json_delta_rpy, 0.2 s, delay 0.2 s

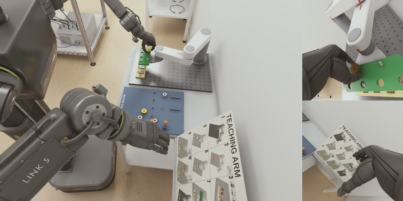R 443 -299 356, 1 0 -100, 100 0 1, 81, tips 13 -10 103, 18 89 104, 3 90 105, -11 90 102, -24 88 86. L 485 326 116, -2 0 -100, -96 -27 2, 13, tips 13 -22 104, 12 -59 105, 6 -36 55, -8 -34 50, -18 -33 46. Base. Camera 439 -487 807, 5 57 -82, 100 -5 2

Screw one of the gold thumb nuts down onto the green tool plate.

{"right": {"position": {"x": 0.3, "y": -0.3, "z": -0.2}}, "left": {"position": {"x": 1.4, "y": -3.9, "z": -0.8}, "rotation": {"roll": -1.0, "pitch": 0.3, "yaw": 9.2}, "grip": 0.13, "index": {"index_x": -0.3, "index_y": 1.0, "index_z": 0.0}}}
